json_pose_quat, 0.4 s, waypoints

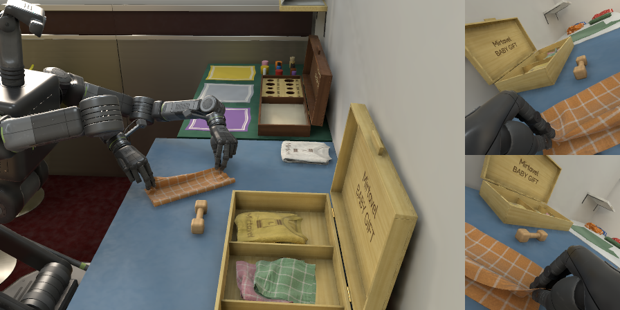R 435 -39 831, 39 -16 -91, 56 -75 37, 0, tips 16 43 124, 25 49 125, 6 45 125, -10 43 56, -22 42 51. L 635 93 831, -1 -43 -90, -51 78 -37, 0, tips 13 -40 126, 24 -47 125, 7 -52 127, -11 -43 55, -22 -42 51. Base. Camera 796 -1199 1561, -8 88 -47, 100 8 -1
{"right": {"position": [0.435, -0.039, 0.831], "rotation": [0.142, 0.921, 0.326, 0.159], "gripper": 0.000, "thumb": [0.016, 0.043, 0.124], "index": [0.025, 0.049, 0.125], "middle": [0.006, 0.045, 0.125], "ring": [-0.010, 0.043, 0.056], "little": [-0.022, 0.042, 0.051]}, "left": {"position": [0.635, 0.093, 0.831], "rotation": [0.064, 0.257, -0.941, 0.212], "gripper": 0.000, "thumb": [0.013, -0.040, 0.126], "index": [0.024, -0.047, 0.125], "middle": [0.007, -0.052, 0.127], "ring": [-0.011, -0.043, 0.055], "little": [-0.022, -0.042, 0.051]}, "base": [0.000, 0.000, 0.000]}

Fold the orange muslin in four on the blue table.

{"right": {"position": [0.448, -0.060, 0.858], "rotation": [0.136, 0.922, 0.325, 0.158], "thumb": [0.019, 0.075, 0.107], "index": [0.018, 0.032, 0.117], "middle": [0.004, 0.032, 0.116], "little": [-0.021, 0.042, 0.051]}, "left": {"position": [0.646, 0.074, 0.854], "rotation": [0.064, 0.258, -0.941, 0.208], "thumb": [0.016, -0.061, 0.119], "index": [0.021, -0.040, 0.122], "middle": [0.005, -0.042, 0.122], "ring": [-0.010, -0.043, 0.056], "little": [-0.022, -0.042, 0.050]}}
